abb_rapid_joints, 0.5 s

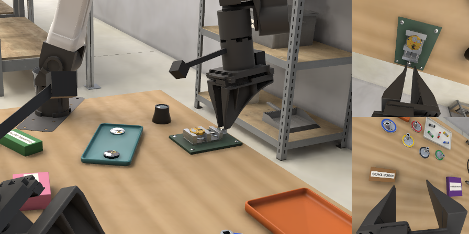R joints -30 -32 143 42 63 92, 313 -312 113, 58 18 -79, 76 -47 44, 75. L joints 1 15 109 46 86 39, 394 257 29, 18 -7 -98, -61 78 -16, 17. Camera 450 -722 397, -13 93 -35, 99 16 4
T_ROB_R: MoveAbsJ [-30.0,-32.3,143.4,41.6,63.3,91.9], vmax, fine, tool0;
T_ROB_R: g_MoveTo 75.0;
T_ROB_L: MoveAbsJ [0.8,14.9,108.9,45.9,86.4,39.4], vmax, fine, tool0;
T_ROB_L: g_MoveTo 16.6;

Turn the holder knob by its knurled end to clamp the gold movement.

T_ROB_L: MoveAbsJ [10.4,31.8,85.3,70.4,104.8,48.2], vmax, fine, tool0;
T_ROB_L: g_MoveTo 20.6;
